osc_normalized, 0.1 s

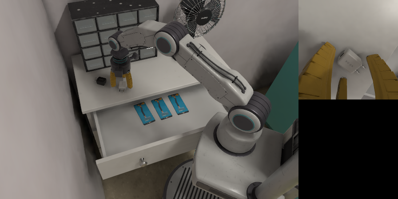R 609 -108 189, 3 -1 -100, -99 16 -3, 68. Camera 168 519 959, 28 -58 -76, -90 -43 1

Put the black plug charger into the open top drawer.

[0.054, 0.017, 0.086, -0.014, -0.057, 0.047, -0.34]
